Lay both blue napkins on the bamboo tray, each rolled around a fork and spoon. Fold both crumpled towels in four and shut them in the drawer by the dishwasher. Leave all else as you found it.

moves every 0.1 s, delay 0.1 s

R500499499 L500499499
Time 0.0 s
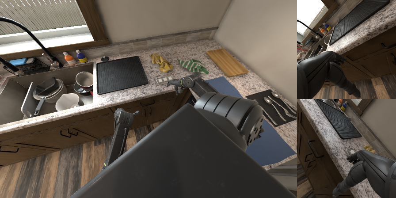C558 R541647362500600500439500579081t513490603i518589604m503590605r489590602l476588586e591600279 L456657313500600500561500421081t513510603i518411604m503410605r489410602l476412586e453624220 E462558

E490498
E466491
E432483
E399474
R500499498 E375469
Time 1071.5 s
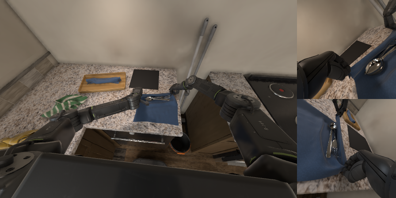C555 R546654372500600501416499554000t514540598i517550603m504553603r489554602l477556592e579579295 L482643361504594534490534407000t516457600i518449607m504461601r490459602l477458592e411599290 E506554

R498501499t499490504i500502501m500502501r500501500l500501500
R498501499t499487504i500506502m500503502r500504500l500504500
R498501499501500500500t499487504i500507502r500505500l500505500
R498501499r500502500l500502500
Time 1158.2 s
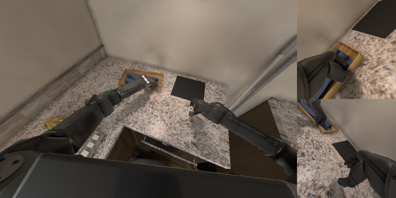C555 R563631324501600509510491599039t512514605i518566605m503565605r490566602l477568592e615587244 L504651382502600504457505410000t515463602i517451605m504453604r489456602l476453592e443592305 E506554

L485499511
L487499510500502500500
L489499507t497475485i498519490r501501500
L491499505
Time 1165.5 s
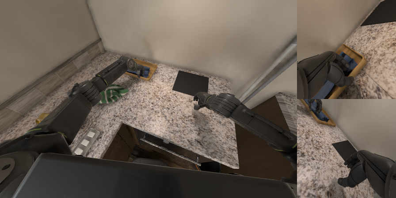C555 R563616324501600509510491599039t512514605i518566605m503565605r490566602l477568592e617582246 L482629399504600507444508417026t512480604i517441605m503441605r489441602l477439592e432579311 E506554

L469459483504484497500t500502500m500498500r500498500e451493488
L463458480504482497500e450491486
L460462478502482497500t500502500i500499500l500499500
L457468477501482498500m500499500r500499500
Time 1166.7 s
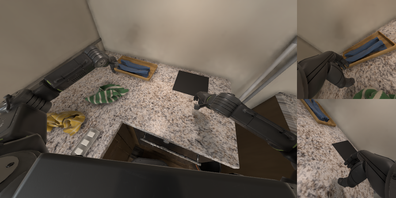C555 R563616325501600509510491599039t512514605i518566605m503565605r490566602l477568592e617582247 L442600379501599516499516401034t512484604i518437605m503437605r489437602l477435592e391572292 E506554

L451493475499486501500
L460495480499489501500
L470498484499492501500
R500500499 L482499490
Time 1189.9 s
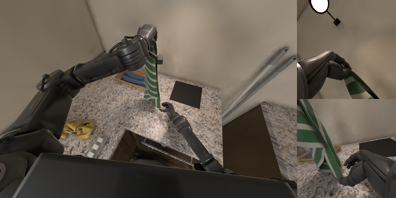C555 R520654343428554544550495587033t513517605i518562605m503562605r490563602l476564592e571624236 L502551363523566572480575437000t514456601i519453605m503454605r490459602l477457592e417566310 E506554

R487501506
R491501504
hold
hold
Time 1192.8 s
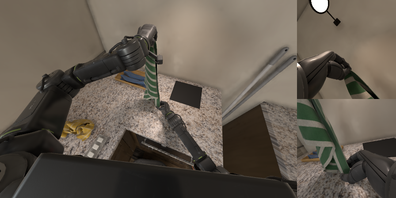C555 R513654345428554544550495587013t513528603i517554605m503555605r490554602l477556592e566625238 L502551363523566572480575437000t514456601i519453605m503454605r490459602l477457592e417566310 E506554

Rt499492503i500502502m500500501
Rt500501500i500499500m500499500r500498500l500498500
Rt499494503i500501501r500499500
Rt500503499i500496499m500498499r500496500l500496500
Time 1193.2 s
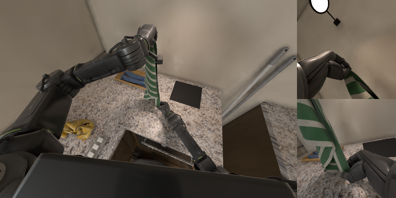C555 R513654345428554544550495587010t513530603i518552605m503553605r490553602l477555592e566625238 L502551363523566572480575437000t514456601i519453605m503454605r490459602l477457592e417566310 E506554

Rt502514495i500491497m500496498
Rt500501500i500497500m500496500
Rt501506498i500497499m500499500r500497500l500497500
Rt502517492i499491496m500497499
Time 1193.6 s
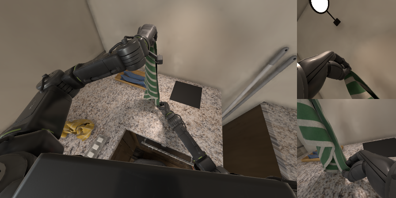C555 R513654345428554544550495587001t513535602i518548604m504549604r490549602l477551592e566625238 L502551363523566572480575437000t514456601i519453605m503454605r490459602l477457592e417566310 E506554

Rt504527485i499485493m500494497r500497500l500497500
hold
Rt504524485i499484493
Rt505524485m501495498r500498500l500499500
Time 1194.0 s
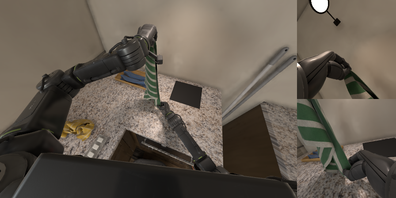C555 R513654345428554544550495587000t512540601i517548604m503547603r490546602l477548592e566625238 L502551363523566572480575437000t514456601i519453605m503454605r490459602l477457592e417566310 E506554

Ri497483492m501494498l500499500
Ri494487494l500498500
Rt505519488m500492497r500499500
Ri494489495r500499500
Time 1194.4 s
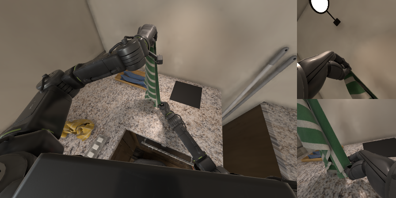C555 R513654345428554544550495587000t512545599i523542603m504549604r490544602l477546592e566625238 L502551363523566572480575437000t513456601i519453605m503454605r490459602l477457592e417566310 E506554

Rm500491497
Rr500499500l500499500
Rt505519488i494488494m501490496
Rr500499500
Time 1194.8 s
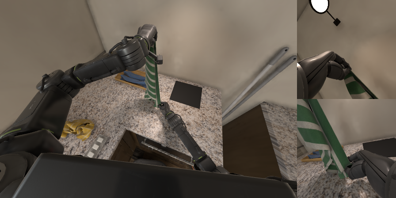C555 R513654345428554544550495587000t512546599i523542603m503549605r490543602l477545592e566625238 L502551363523566572480575437000t513456601i519453605m503454605r490459602l477457592e417566310 E506554

hold
Ri498483492m502489495r500499500l500499500
Rt509519488
hold
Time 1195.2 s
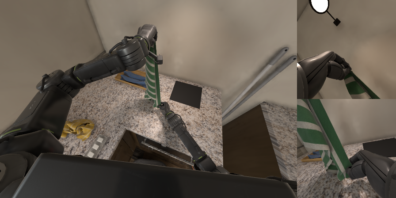C555 R513653345428554544550494587000t507547599i517544604m502550606r490542602l477544592e566625238 L502551363523566572480575437000t513456601i519453605m503454605r490459602l477457592e417567311 E506554

Rm501487494r500499500
Rl500499500
R500499498t508519487
hold
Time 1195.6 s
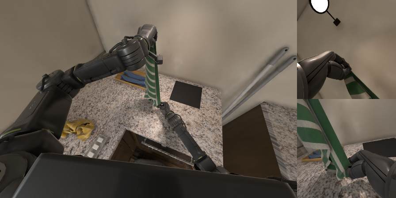C555 R513654345428554544550495587000t509547599i519542604m503551606r490542602l477543592e566625238 L502551363523566572480575437000t513456601i519453605m503454605r490459602l477457592e417566310 E506554

hold
hold
hold
hold
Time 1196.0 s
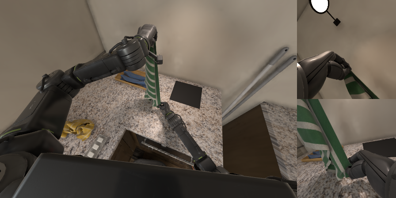C555 R513653345428554544550495587000t509547599i519542604m503551606r490541602l477543592e566625238 L502551363523566572480575437000t513456601i519453605m503454605r490459602l477457592e417566310 E506554

hold
hold
hold
hold
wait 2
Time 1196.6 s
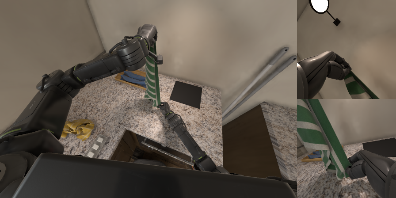C555 R513653345428554544550495587000t509547599i519542604m503551606r490541602l477543592e566625238 L502551363523566572480575437000t513456601i519453605m503454605r490459602l477457592e417566310 E506554

hold
hold
R504495499501500499500 L495499499
R510489500502499496500 L489499500499500499500
R518481500503499493500 L481500501499501499500
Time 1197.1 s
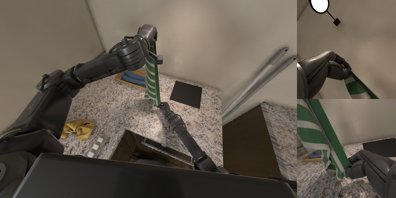C555 R513653345428554544550494587000t509547599i519542604m503551606r490541602l477543592e566625238 L502551363523566572480575437000t513456601i519453605m503454605r490459602l477457592e416567310 E506554

R524475500504499490500 L476500502498501499500
R528471501505499488500 L472501502498501499500
R529469501505498487500 L471501502498501499500
R529469502506498487500 L470502502499501499500e470497483
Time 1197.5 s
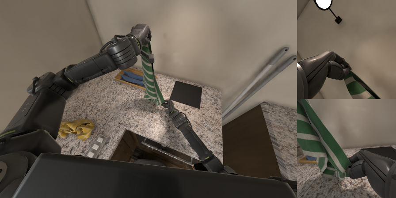C555 R521646345434559546548486587000t509547599i519542604m503551606r490541602l477543592e574623238 L495551364524567570481574436000t513456601i519453605m503454605r490459602l477457592e410567307 E506554

R529470501506498487500 L471503502499501499500
R529470502506498487500 L471504502498501498500
R528469502506498487500 L472505502
R527468502505498486500 L473506502498501498500
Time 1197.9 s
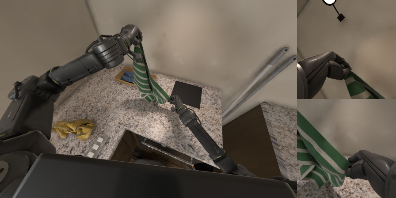C555 R531637346442566548543474587000t509547599i519541604m503551606r490541602l477543592e584618239 L485552365526568569481574435000t513456601i519453605m503454605r490459602l477457592e400566301 E506554

R526467502505498487500e530480509 L474507501498501499500
R524465503506499487500e529479510 L476508501498501499500
R523465503506499487500e527478510 L477509501498501499500
R522464503506498487500e524478510 L478510501498501499500
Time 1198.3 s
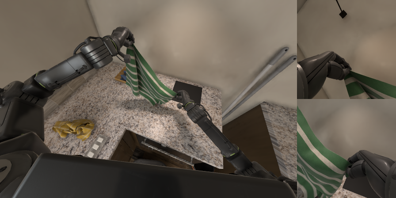C555 R540626347452571551536462585000t509547599i519541604m503551606r490541602l477543592e594612241 L476555366528569567481572433000t513456601i519453605m503454605r490459602l477457592e392566295 E506554

R521464503505498487500e523478510 L479511500498501499500
R520463503505498487500e522477510 L480512499499501499500
R518462504505498487500e520477511 L481513499499501498500
R517462504506498487500e519476511 L482514499498501498500
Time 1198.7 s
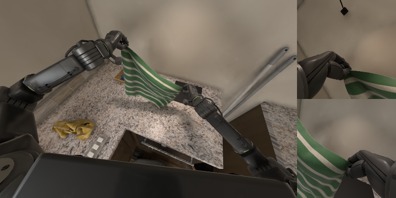C555 R547614349462574555528452583000t509547599i519541604m503551606r490541602l477543592e602604244 L469558367530570565481571432000t513456601i519453605m503454605r490459602l477457592e387565289 E506554

R516461504506499487500 L483514499
R515461504506499488500 L485515499498501499500
R514460504505499488500 L486516499498501499500
R512460505505498488500 L488516499498502499500
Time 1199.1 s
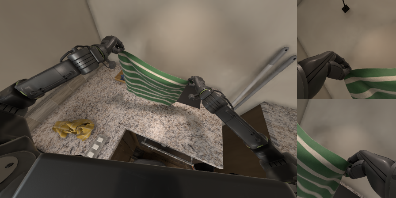C555 R553602351472575559518443580000t509547599i519541604m503551606r490541602l477543592e608597248 L464563367532570563482570431000t513456601i519453605m503454605r490459602l477457592e383566283 E506554

R511459505505498487500 L489516498
R510459505505498487500 L491516498499501499500
R508459505505499488500 L492517497499501499500
R507462504505499489500 L494516497498501499500
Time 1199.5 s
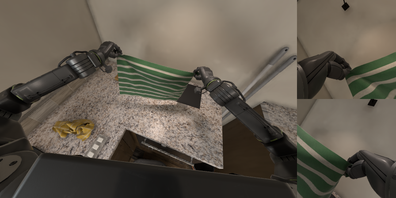C555 R557588353482575563508437577000t509547599i519541604m503551606r490541602l477543592e612589252 L460569367534571562482569430000t513456601i519453605m503454605r490459602l477457592e380566279 E506554

R505466504505499490500 L495515497498501499500
R504473503504499492500 L496512498
R502480502503499494500 L498509498
R501488500
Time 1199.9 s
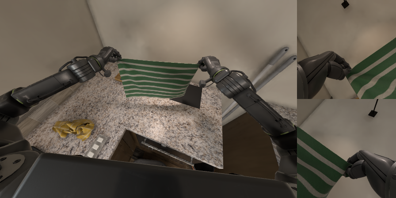C555 R560577355490574567499433574000t509547599i519541604m503551606r490541602l477543592e614584256 L458574366535572560482568429000t513456601i519453605m503454605r490459602l477457592e379567277 E506554

R501494499 L499502498500500499500
hold
hold
hold
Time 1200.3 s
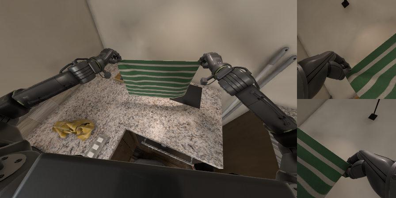C555 R560574355492573568497432573000t509547599i519541604m503551606r490541602l477543592e614582256 L458576366536572560482568429000t513456601i519453605m503454605r490459602l477457592e379567276 E506554

hold
hold
hold
hold
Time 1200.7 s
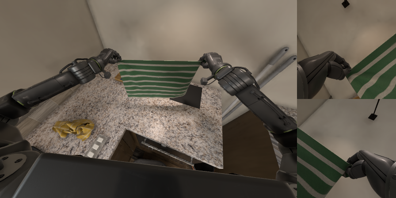C555 R560574355492573568497432573000t509547599i519541604m503551606r490541602l477543592e614582256 L458576366536572560482568429000t514456601i519453605m503454605r490459602l477457592e379568276 E506554

hold
hold
hold
Ll500501500
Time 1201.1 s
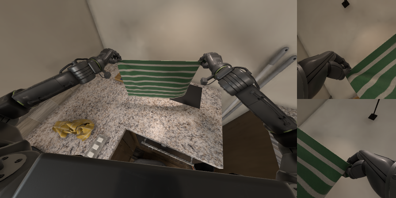C555 R560574355492573568497432573000t509547599i519541604m503551606r490541602l477543592e614582256 L458576366536572560482568429000t514456601i519453605m503455605r490459602l477457592e379567276 E506554

R500499499 Lr500501500
hold
hold
Li497520490
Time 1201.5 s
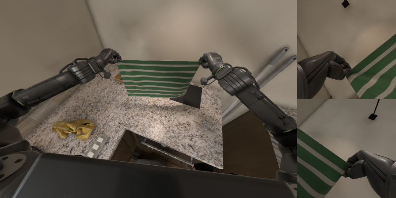C555 R560574356492573568497432573000t509547599i519541604m503551606r490541602l477543592e614582257 L458576366536572560482568429000t514457601i519453605m503455605r490460602l477458592e379568276 E506554

hold
hold
hold
hold
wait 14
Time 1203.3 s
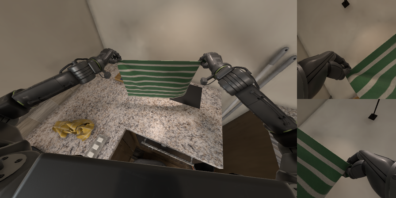C555 R560574356492573568497432573000t509547599i519541604m503551606r490541602l477543592e614582257 L458576366536572560482568429000t514456601i519453606m503455605r490460602l477458592e379568276 E506554

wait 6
Lm501508496
hold
hold
Lt504476484
Li497521490
hold
hold
Lm501509496
hold
Lm502509495
Li497522490r500501500l500501500
hold
